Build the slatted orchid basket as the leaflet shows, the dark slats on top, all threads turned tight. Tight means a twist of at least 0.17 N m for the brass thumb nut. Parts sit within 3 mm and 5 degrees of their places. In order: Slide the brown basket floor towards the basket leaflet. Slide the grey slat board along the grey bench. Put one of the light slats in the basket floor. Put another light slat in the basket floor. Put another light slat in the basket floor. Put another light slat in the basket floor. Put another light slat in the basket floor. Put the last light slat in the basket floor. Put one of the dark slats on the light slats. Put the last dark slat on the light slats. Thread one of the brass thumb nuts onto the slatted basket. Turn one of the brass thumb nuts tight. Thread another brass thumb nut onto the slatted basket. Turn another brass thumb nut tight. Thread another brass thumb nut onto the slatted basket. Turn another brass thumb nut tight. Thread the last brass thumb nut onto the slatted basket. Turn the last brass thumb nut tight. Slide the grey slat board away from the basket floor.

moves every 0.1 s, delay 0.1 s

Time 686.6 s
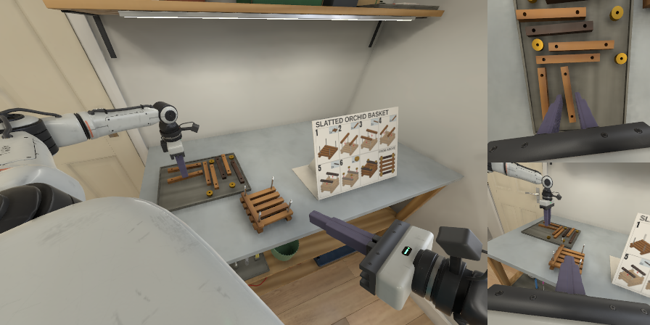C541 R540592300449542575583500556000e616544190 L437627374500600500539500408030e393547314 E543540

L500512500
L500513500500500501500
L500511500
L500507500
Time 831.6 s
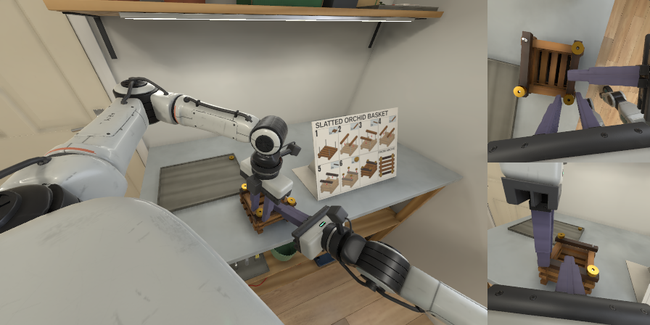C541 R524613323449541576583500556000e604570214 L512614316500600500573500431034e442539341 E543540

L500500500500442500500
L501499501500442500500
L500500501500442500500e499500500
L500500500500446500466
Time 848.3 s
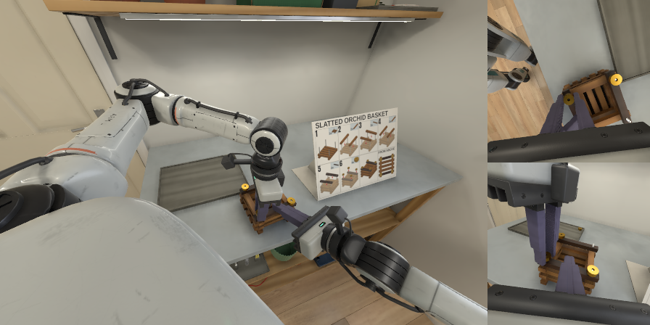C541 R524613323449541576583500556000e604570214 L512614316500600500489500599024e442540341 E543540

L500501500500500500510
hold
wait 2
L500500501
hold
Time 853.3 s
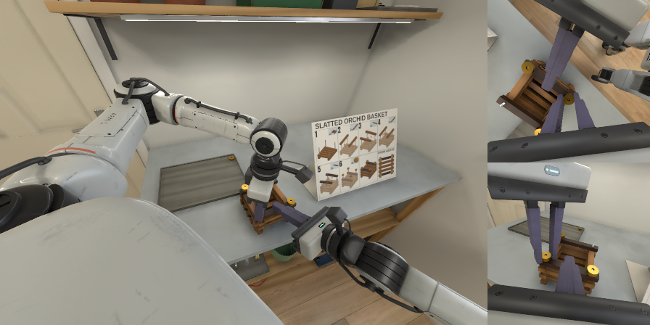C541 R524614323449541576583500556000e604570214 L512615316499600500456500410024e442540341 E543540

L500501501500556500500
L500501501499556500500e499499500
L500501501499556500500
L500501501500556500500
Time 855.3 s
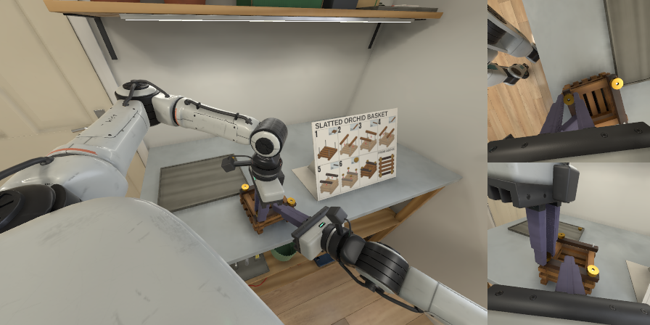C541 R524613323449541576583500556000e604570214 L512615316500600500480500598024e442541341 E543540

hold
hold
hold
hold
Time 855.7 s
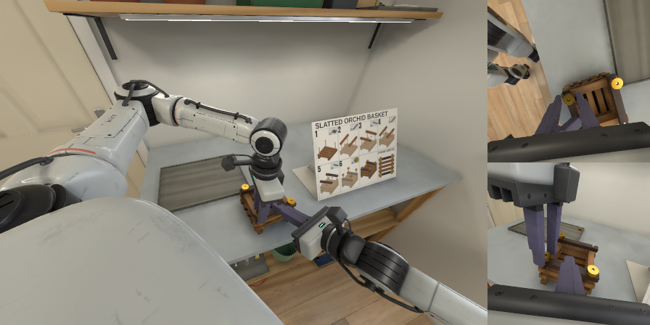C541 R524613323449541576583500556000e604570214 L512615316500600499481500598035e442541341 E543540

L500490500
L500480502500498500500e498489499
L497481511501490500500
L494488522500481500500
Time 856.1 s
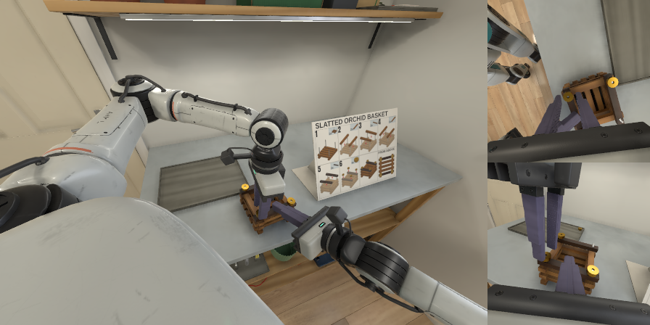C541 R524613323449541576583500556000e604570214 L512609317500600500478500597035e441538341 E543540

L490494535500470500500
L486499545500461500500
L484501552500454500500
L483501557500450501500e485501496
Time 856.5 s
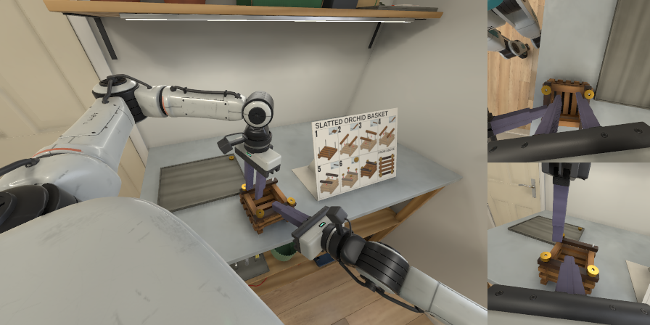C541 R524613323449541576583500556000e604570214 L507607333500600499434501575035e433538339 E543540

L483500558501449501500e491499497
L483500558501449501500e494500498
L483500558501448500500e497501499
L483500559501448500500e503499501
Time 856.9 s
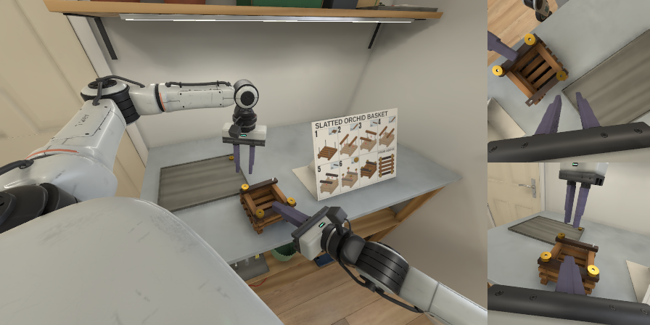C541 R524613323449541576583500556000e604570214 L500607359500600499400500506035e428539338 E543540

L483501559501449501500e510498503
L484501558502449501500
L484500558502449501500
L484503557501450500500
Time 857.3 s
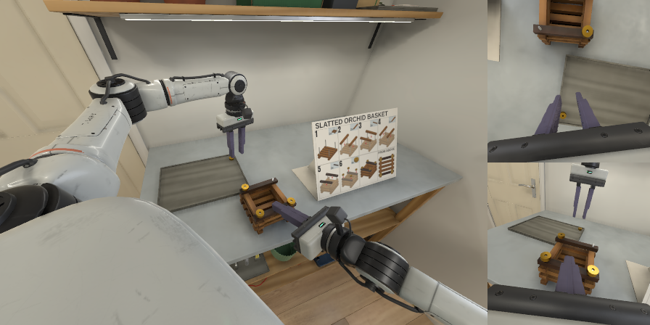C541 R524613323449541576583500556000e604570214 L492607384500600499425499434035e432538339 E543540

L487513550501456500500
L490525541502465501500
L493536528502476501500
L497541517501486500500
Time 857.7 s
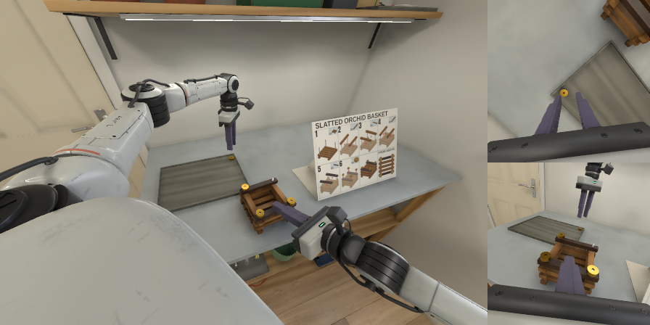C541 R524613323449541576583500556000e604570214 L486614404500600499477499403035e444542342 E543540

L500536509501494500500e514513500
L501525504
L501513501
hold
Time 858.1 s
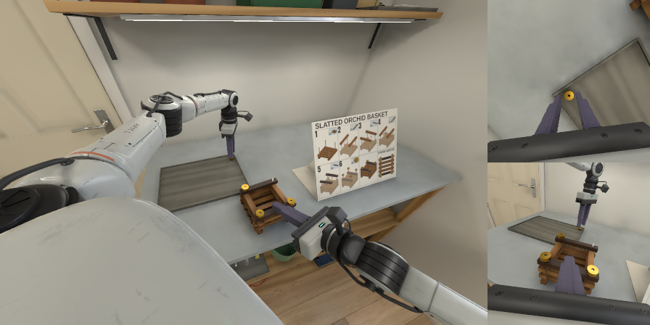C541 R524613323449541576583500556000e604570214 L486628407500600500486499401035e451548342 E543540

hold
L500501500
hold
hold
L500508501
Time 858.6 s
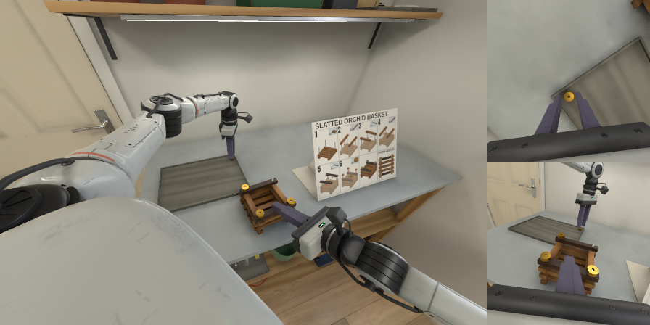C541 R524613323449541576583500556000e604570214 L486628407500600500485500401035e451549342 E543540

L500515501
L500513500
L500506500
hold
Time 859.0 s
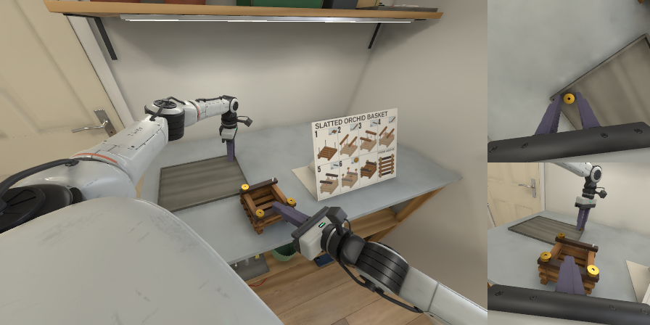C541 R524613323449541576583500556000e604570214 L486633407499600500485500401035e452551342 E543540

hold
L501500500500500500465
hold
hold
hold
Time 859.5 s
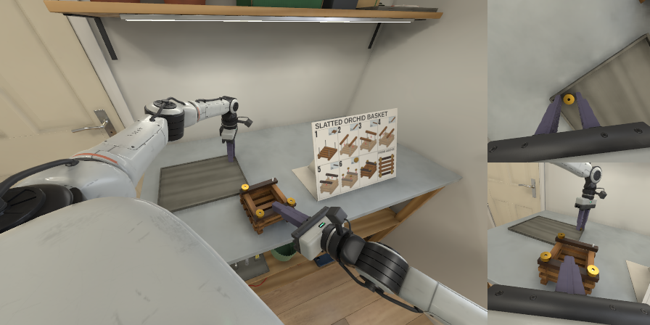C541 R524613323449541576583500556000e604570214 L486633407500600500485500401033e452551342 E543540

hold
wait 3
L500488500
L501474500500499500500
L504459495500493500500
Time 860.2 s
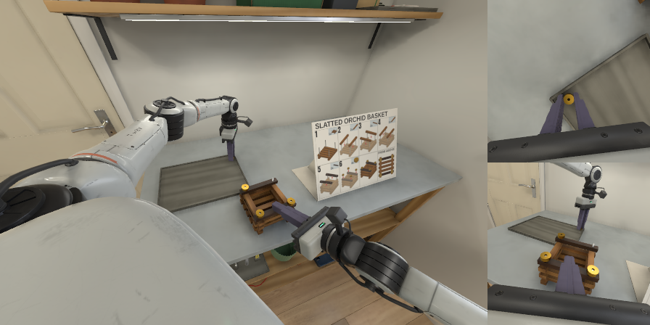C541 R524613323449541576583500556000e604570214 L486631407500600500485500401024e451550342 E543540

L509452488500485500500
L517457478500472500500e484476498
L524468469499460500500
L528481464499454500500
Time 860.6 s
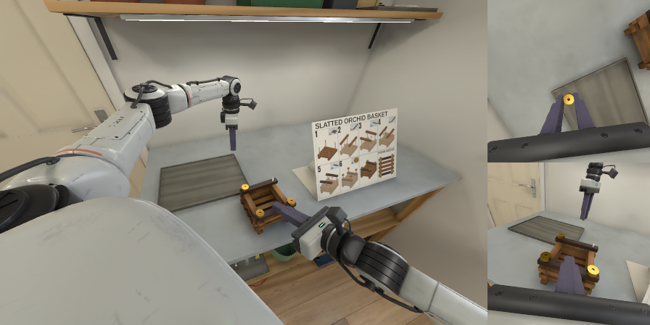C541 R524613323449541576583500556000e604570214 L490612402500600501509501400024e445541342 E543540

L529492463499452500500
L530498463499451499500
L531500463499450499500e504494500
L530501462499450499500
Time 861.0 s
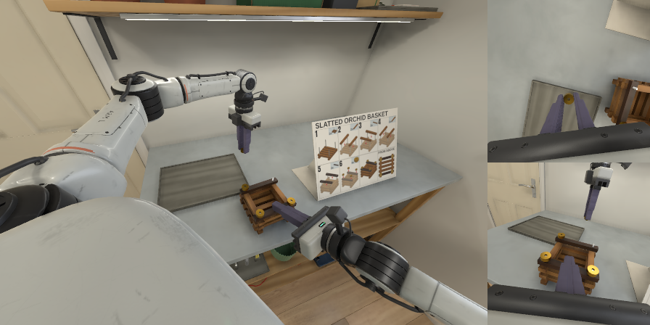C541 R524613323449541576583500556000e604570214 L502607385499600501572501431024e442538341 E543540

L530501462499450500500
L530500462499450500500
L530500462500450499500
L529501464500451499500e515493500
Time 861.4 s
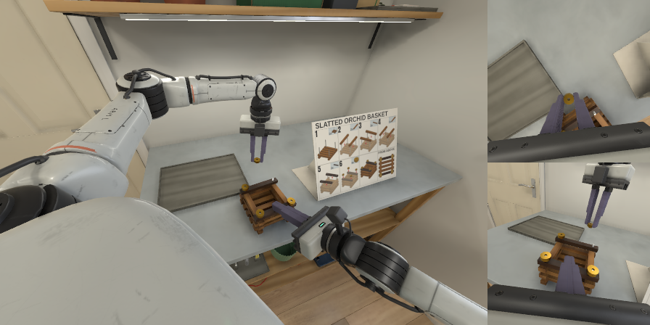C541 R524613323449541576583500556000e604570214 L515607369499600500600501498024e446536341 E543540

L525501469499457499500
L520501475499466500500
L513506484500478500500
L506509492500489500500
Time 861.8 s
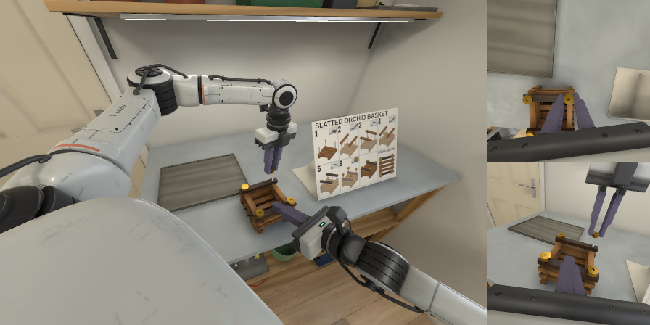C541 R524613323449541576583500556000e604570214 L526607355500600500582500558024e452534341 E543540

L502507498
hold
hold
L500501501500499500500
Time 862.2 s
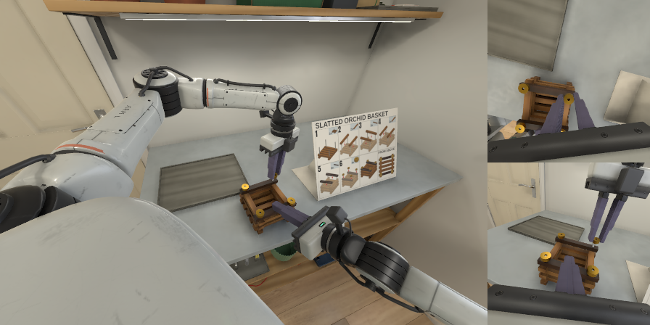C541 R524613323449541576583500556000e604570214 L528610352500600500576500565024e454534341 E543540

L499503501
L499505501
L499506500
L500507500
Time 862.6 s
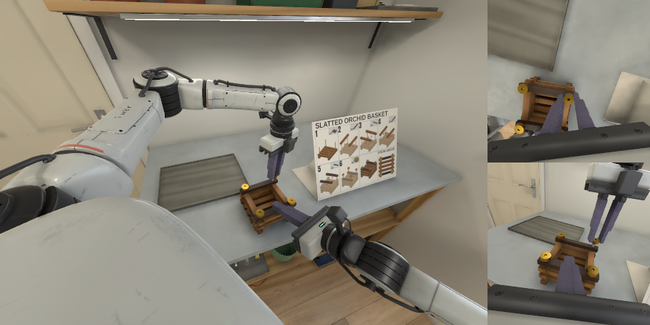C541 R524613323449541576583500556000e604570214 L527611353500600500575500566024e454535341 E543540

L500507500
hold
L500503500
hold
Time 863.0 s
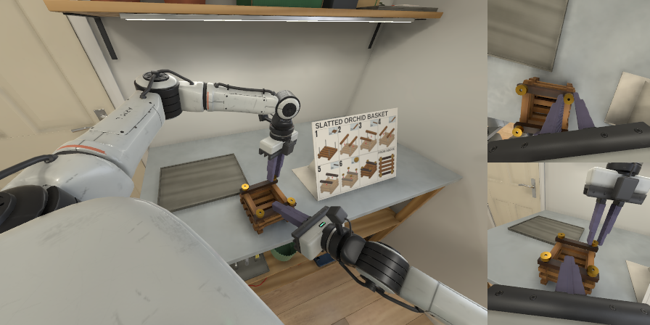C541 R524613323449541576583500556000e604570214 L527613353500600500575500566024e454536342 E543540

hold
L501502500500525500500
L501502500500549500500e500501500
L501502500499558500500
L501502500499559500500
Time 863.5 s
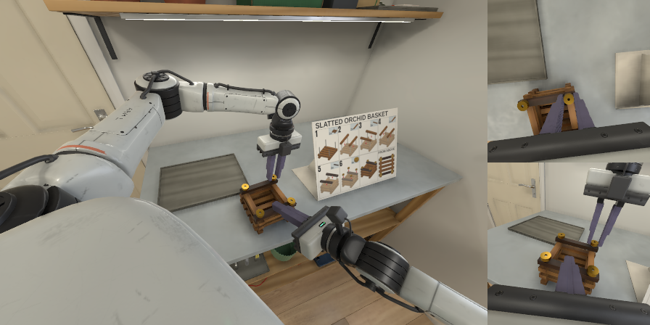C541 R524613323449541576583500556000e604570214 L527612353500600501597500526024e454536342 E543540

L500502500500559500500e499500500
L500502500500559500500
L500502500500559500500
L500502500500559500500
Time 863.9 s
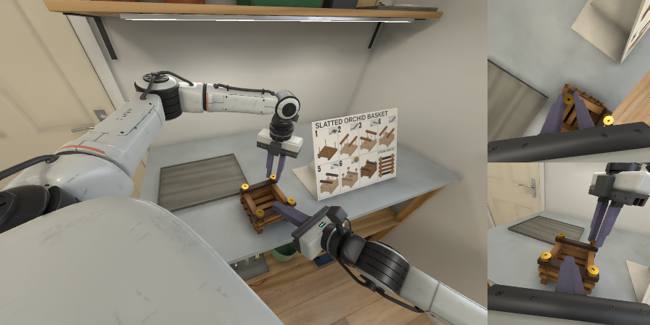C541 R524613323449541576583500556000e604570214 L527613353500600500581500442024e454537342 E543540

L500502500500559501500e500501500
L500502500500559501500
L500502500500559500500
L500502500500558500500e499501500
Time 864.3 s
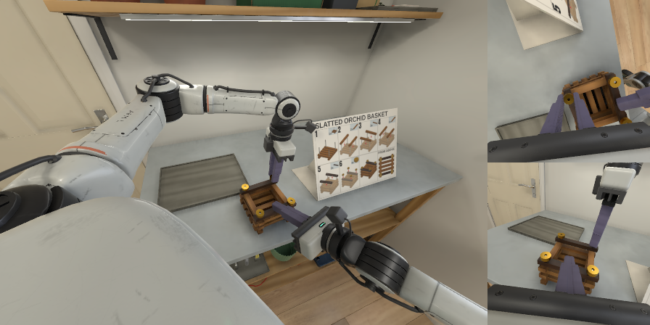C541 R524613323449541576583500556000e604570214 L528613353500600500507500400024e454538342 E543540

L500502500500558501500
L500502500500559501500
L499502500500559500500e498500500
L499502500499559500500
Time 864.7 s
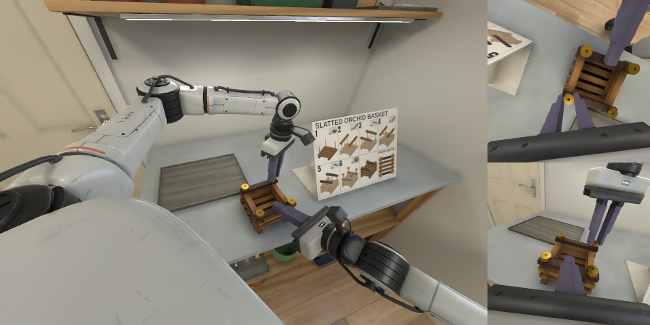C541 R524613323449541576583500556000e604570214 L527613353500600501428500431024e454539342 E543540

L500502500499559500500
L500502501500559500500
L500502501500558500500e500501500
L500502501500558500500
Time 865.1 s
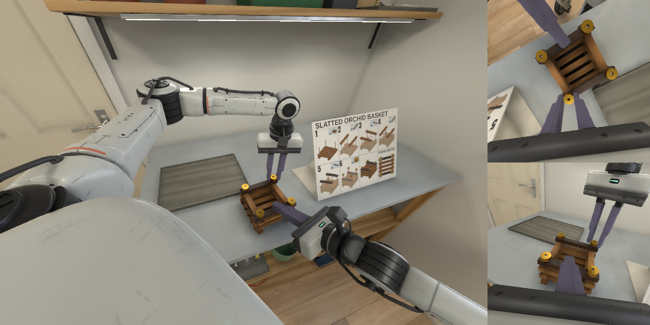C541 R524613323449541576583500556000e604570214 L527613353500600500401500512024e453540342 E543540

L500502501500559500500
L500502501500555500500e500500500
L500502501500534500500
L500502501500512500500
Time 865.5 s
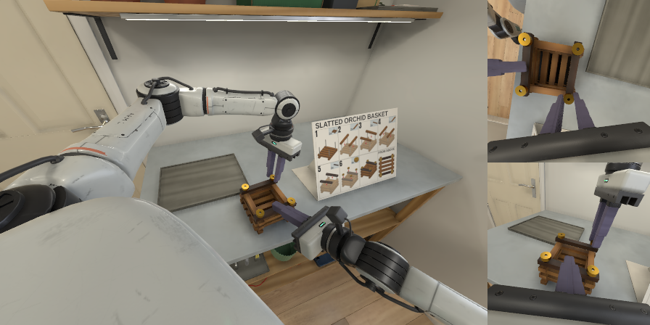C541 R524613323449541576583500556000e604570214 L527613353500600500440500580024e453540342 E543540

hold
hold
L500502501500500500511
hold
hold
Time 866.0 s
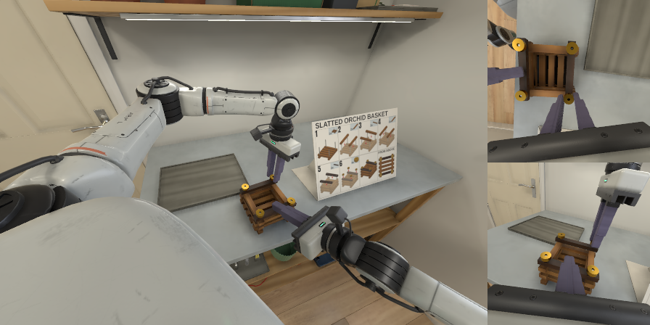C541 R524613323449541576583500556000e604570214 L527613353500600500444500583024e453540342 E543540

hold
L500500500500496500500
L500500500500476500500
L500500500500454500500
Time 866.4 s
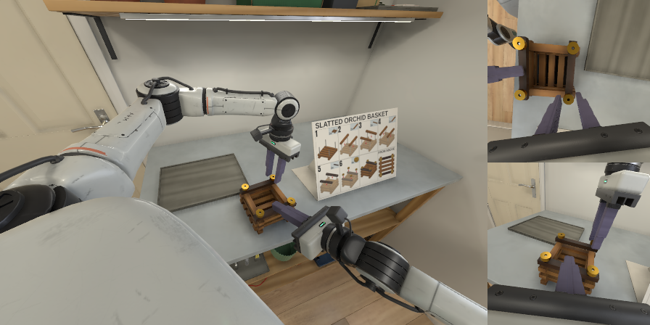C541 R524613323449541576583500556000e604570214 L527613353500600500438500579035e453540342 E543540

L500501500500444500500e501498500
L501501500500442500500
L501500500500442500500
L500500501500442500500e501498500
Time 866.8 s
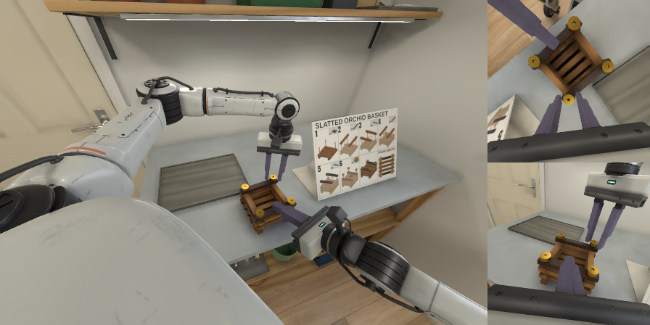C541 R524613323449541576583500556000e604570214 L527613352500600500400500507035e453540342 E543540

L500500501500442500500
L500501500500442500500
L500501500500442500500e501498500
L500501500500442500500
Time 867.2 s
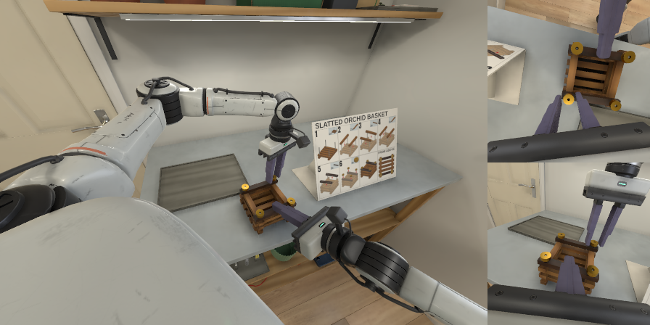C541 R524613323449541576583500556000e604570214 L527614353500600500431500428035e453540342 E543540

L500500500500442500500
L500501500500442500500e502498500
L500501501500443500500
L500500500500443500500
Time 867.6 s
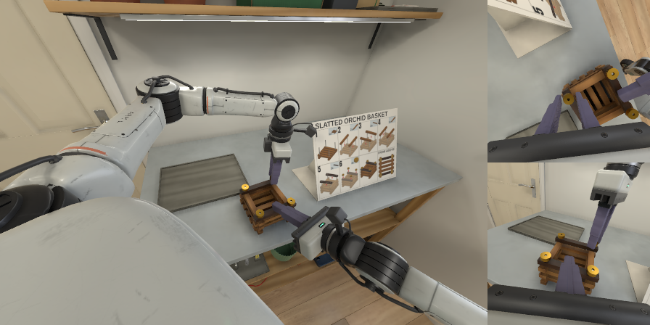C541 R524613323449541576583500556000e604570214 L527614352500600500511500401035e453539342 E543540

L500500501500442500500e502498500
L500501501500442500500
L500500500500442500500e501497500
L500500500500442500500
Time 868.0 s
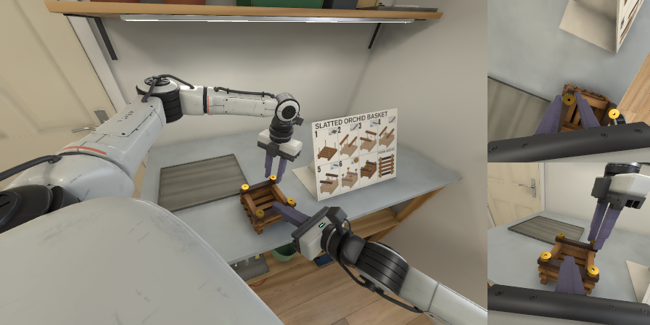C541 R524614323449541576583500556000e604570214 L527614353500600501583501444035e454538342 E543540

L501500500500442499500e501498500
L500501500500442499500
L500501500500442500500e499496499
L500501500499442500500
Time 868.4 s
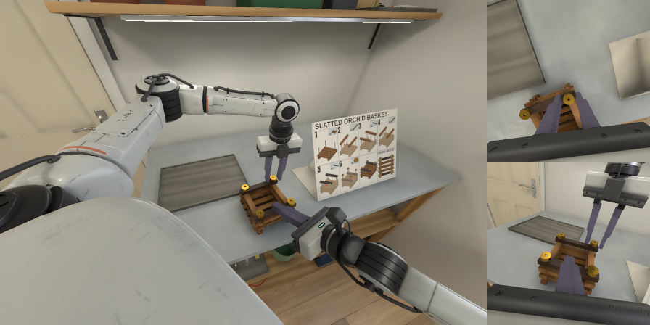C541 R524614323449541576583500556000e604571214 L527614353500600501596500528035e453538342 E543540

L501500501500442500500
L500500501500446500466
L500501500500467500500
L500501500500488500500
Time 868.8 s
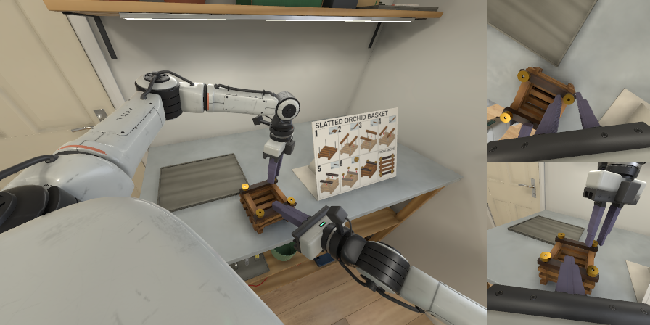C541 R524613323449541576583500556000e604570214 L527613353500600500547500588035e454536342 E543540

Le501497500
hold
hold
L500500500500505500500
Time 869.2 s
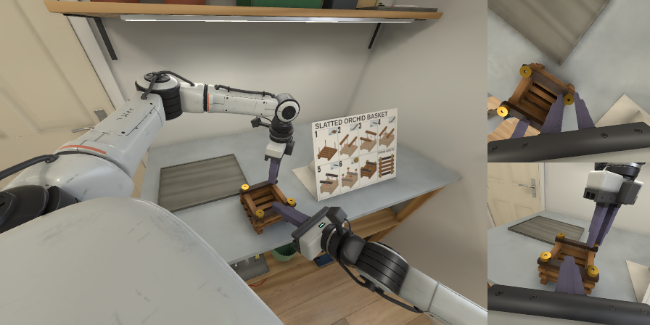C541 R524614323449541576583500556000e604570214 L527614353500600500543500590024e454536342 E543540

L500500500500525500500
L500500500500546500500
L500500500500555500500e499501500
L500500500500557500500
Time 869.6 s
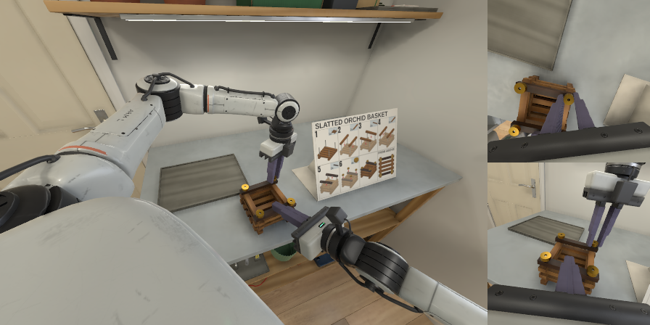C541 R524613323449541576583500556000e604570214 L527614352500600500579500561024e454537342 E543540

L500500500500558500500
L500500500500558500500e500500500
L500500500500558500500
L500500500500558500500
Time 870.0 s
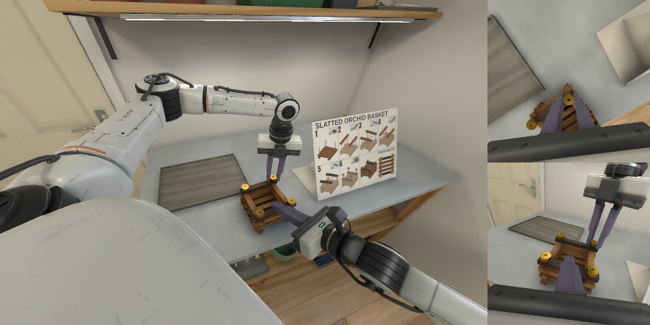C541 R524613323449541576583500556000e604570214 L527614353500600500598500479024e454537342 E543540

L500500500500558500500e500500500
L500500500500558501500
L500500500500558501500
L500500500500558500500
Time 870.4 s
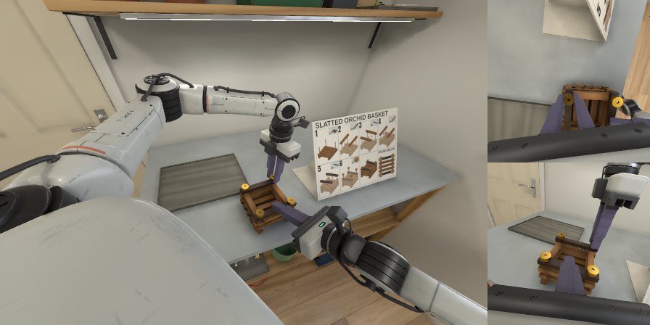C541 R524613323449541576583500556000e604570214 L527614353500600500547500412024e454538342 E543540

L500500500500558500500e499500500
L500500500500558500500
L500500500500558500500
L500500500500558500500e500499500
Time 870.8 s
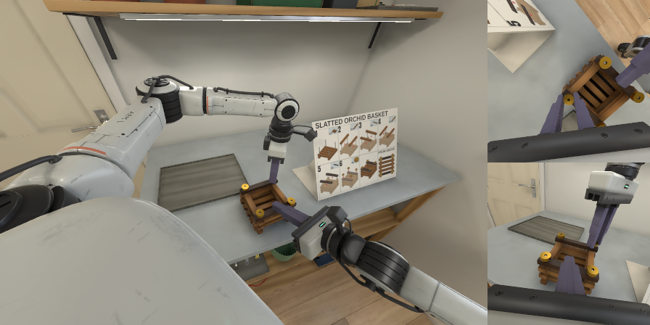C541 R524613323449541576583500556000e604570214 L527614353500600500463500407024e453539342 E543540

L500500500500558500500
L500500500500558501500
L500500500500558501500
L500500500500558500500e500500500
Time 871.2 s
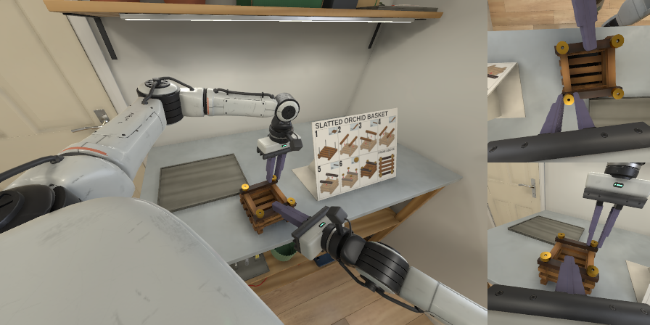C541 R524613323449541576583500556000e604570214 L527614353500600500405500469024e453540342 E543540

L500500500499558500500
L500500500499558500500
L500500500500558500500e499500500
L500500500500554500500
